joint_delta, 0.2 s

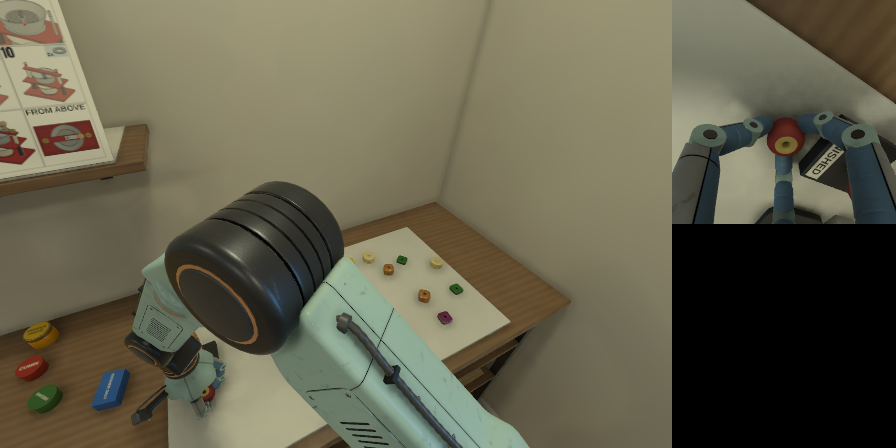R joints -37 37 102 -8 34 43, 405 311 30, 5 1 -100, 100 0 5, 31, tips 0 -21 147, 20 12 146, -23 13 146. Torso joints 309. Base. Camera 47 172 695, 71 -35 -61, -44 -90 0

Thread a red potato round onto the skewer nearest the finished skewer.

R500498501500501502485t500508496i489494495m512494495 B500500500
